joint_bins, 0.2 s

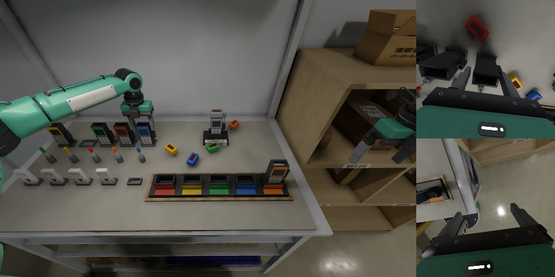R joints 114 78 -101 116 -81 99 -146, 470 -430 219, 0 0 -100, 7 -100 0, 110. L joints 90 45 -91 79 90 -89 39, 687 324 113, -1 1 -100, 8 -100 -1, 66. Torso joints 611. Base. Camera 138 5 568, 74 5 -68, 7 -100 0

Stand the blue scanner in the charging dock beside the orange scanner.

128 128 128 128 128 128 128 255 128 128 128 128 128 128 128 60 128 128 128 128
